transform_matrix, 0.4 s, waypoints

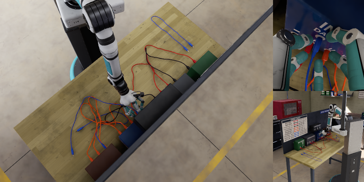R 657 101 118, 69 23 -68, 9 -97 -23, 41, tips 0 -29 147, 33 -10 148, 16 23 147, -17 24 147, -28 -8 146. Base. Camera 894 -44 1351, -27 15 -95, 37 93 4
matrix: 0.715 0.092 0.693 0.657 -0.097 -0.969 0.228 0.101 0.692 -0.230 -0.684 0.118; gripper: 0.041; thumb: 0.000 -0.029 0.147; index: 0.033 -0.010 0.148; middle: 0.016 0.023 0.147; ring: -0.017 0.024 0.147; little: -0.028 -0.008 0.146
base: 0.000 0.000 0.000

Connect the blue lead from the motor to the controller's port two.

matrix: 0.716 0.092 0.692 0.623 -0.096 -0.969 0.228 0.087 0.691 -0.230 -0.685 0.157; gripper: 0.042; index: 0.028 -0.009 0.147; middle: 0.017 0.023 0.147; ring: -0.017 0.023 0.147; little: -0.028 -0.008 0.147
